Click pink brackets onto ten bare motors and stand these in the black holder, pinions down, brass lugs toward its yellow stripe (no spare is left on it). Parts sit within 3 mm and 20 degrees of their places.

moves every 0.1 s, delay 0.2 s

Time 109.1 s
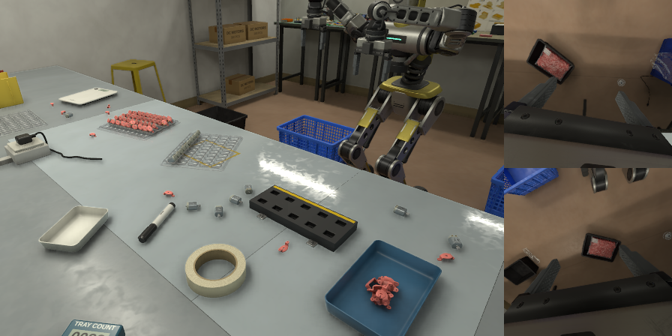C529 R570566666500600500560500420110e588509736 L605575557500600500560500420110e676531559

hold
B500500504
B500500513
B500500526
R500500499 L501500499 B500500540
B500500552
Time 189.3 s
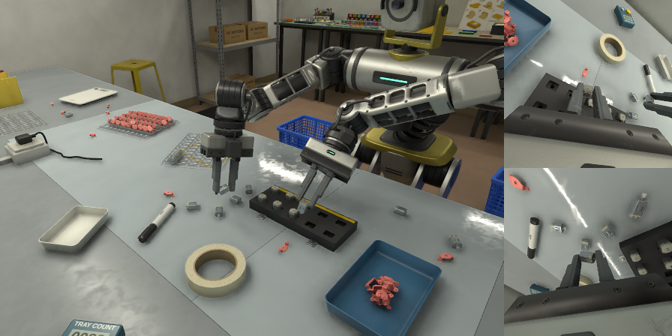C529 R485603410488596473586523545028e503577491 L527600394448565445421488560018e610531390

R509520481 L503516500497504496500
R503523493 L501512500
R500521499
R500515501500499500500
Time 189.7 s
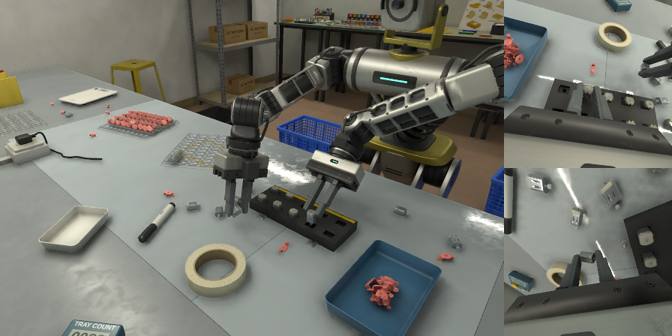C529 R489611400487595471582527551028e507578484 L530606394448565444427500568018e609532391

R500509501
R500505500
hold
R500500500
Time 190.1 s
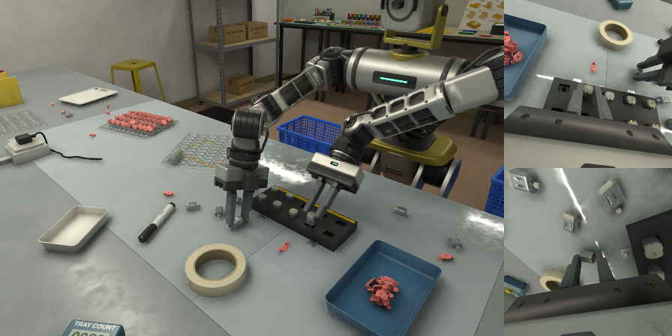C529 R489615400487595471581527552028e508581485 L530606394448565444427500568018e609532390

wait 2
R500500500500500500515 L500501500
L499502500499500500500
L499503499
L500504499
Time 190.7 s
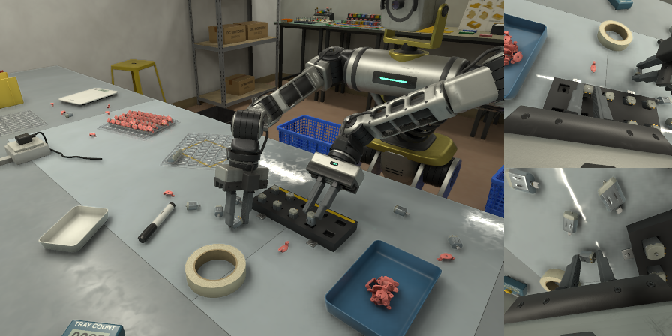C529 R489615400487595471581527552042e508580485 L529606394448564444427500568018e609533391

R501500501 L500506499
R501496501 L500507500
R500486500 L500506500
R498477501500501500500 L500503500
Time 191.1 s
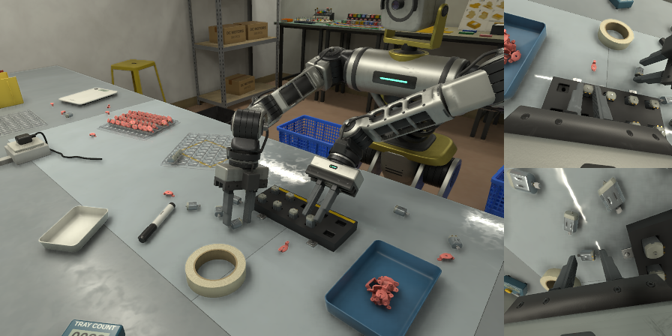C529 R489614400487595471581527552043e508580485 L529609394448564443427501568018e608534391

R495474509500503499500 L500501500
R489477520500505498497
R480486534500508496500
R474494545501511495500
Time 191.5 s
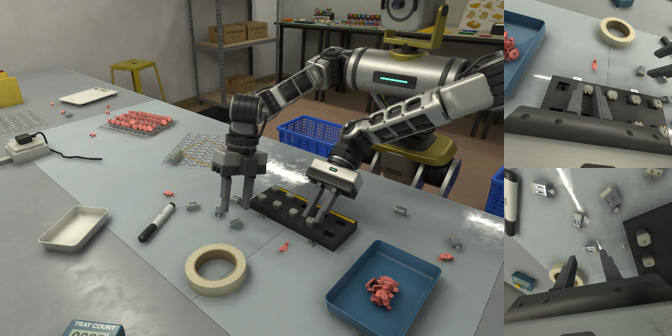C529 R487604404487595472584526548040e505577487 L529609394448564443427500568018e608535390

R471499551501513494500
R471500553501513494500e487510539
R471500554501513495500
R471500553501513495500
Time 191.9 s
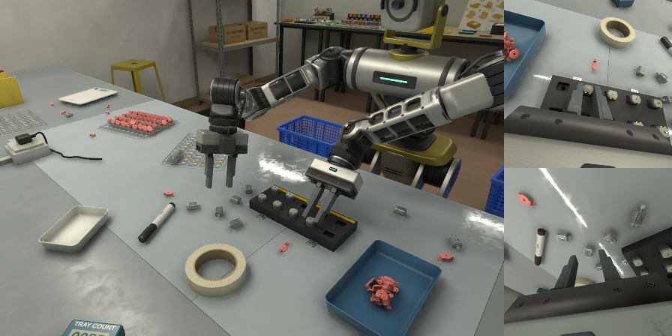C529 R474603428490596475594518531040e498580503 L529609394448564443427501568018e608535390

R470500552501514495500
R470500553501514495500
R470501553502513495500
R470500553502513495500
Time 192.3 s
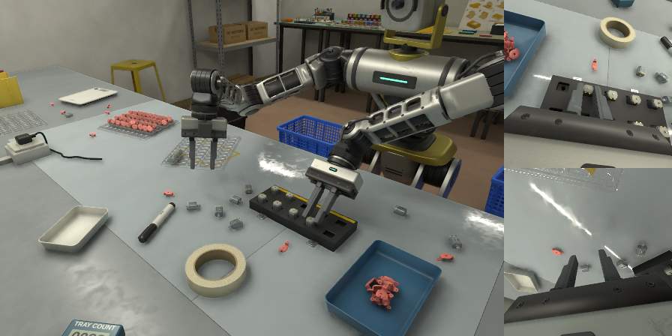C529 R463603448492597477598512513040e494581520 L529609394448564443427500568018e608535390

R470500553502513495500
R470500553501514496500
R471501551501514496500 L500501500
R473502549502513496500
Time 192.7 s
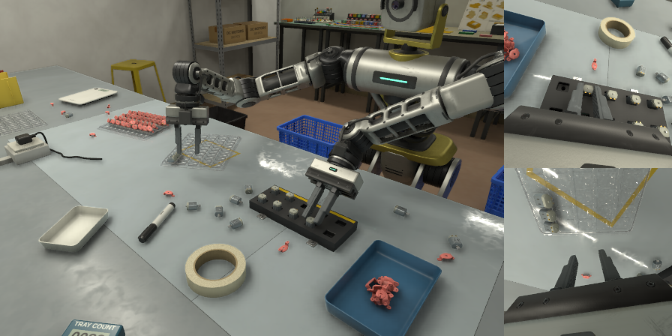C529 R450603471494598480600504494040e494578533 L529609394448564443427500568018e608535390

R478508539502510497500
R485513527501506498500
R492514514501503499500
R497511505
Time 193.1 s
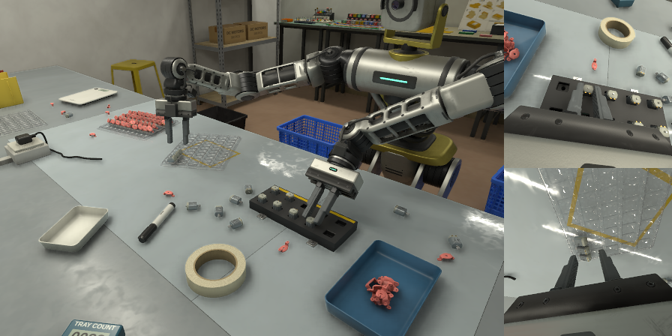C529 R441606488497598483598500479040e494576541 L529609394448564443427500568018e608535390

hold
hold
hold
hold
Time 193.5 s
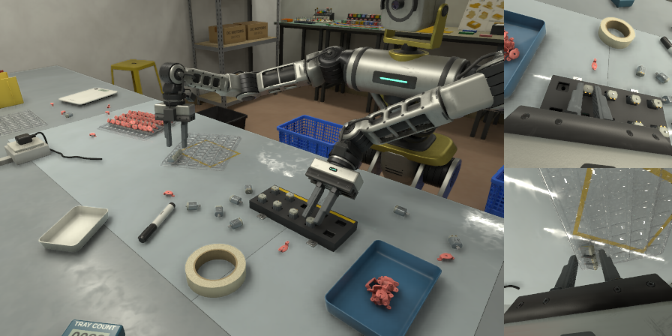C529 R440608489497599483598500478040e495577542 L529609394448564443427500568018e608535390

hold
R500503499 L500501500500500500511
R500506499
R500511499
R500513499
R500512500 L500497500
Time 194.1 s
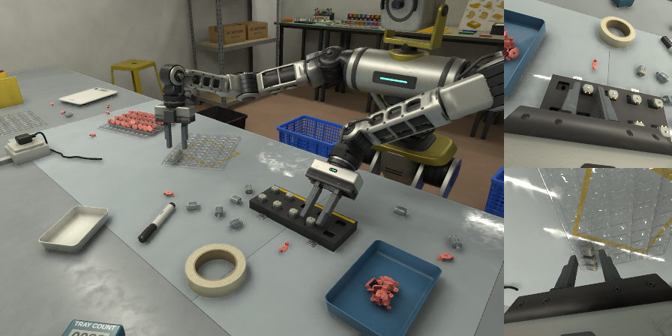C529 R440611489497599483598500478040e495578542 L529610394448564443427500568029e608535390

R500509500 L500493500501500500500
R500505500 L499485500502499501500
R500503500500500500461 L497478500504496503505
L491480502511488510500
